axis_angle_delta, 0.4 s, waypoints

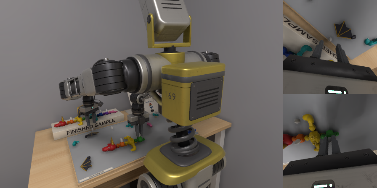R 296 -2 60, -1 0 -100, -1 -100 0, 12. L 578 191 69, -1 0 -100, -50 86 0, 39. Base. Camera -405 377 516, 83 -48 -27, -51 -86 -4

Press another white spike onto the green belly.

right position: 0.0 -0.1 -0.3; rotation: 0.94 -0.33 -0.03 0.1; gripper: 4.5
left position: 0.0 0.0 0.0
base: 0.0 0.0 0.0
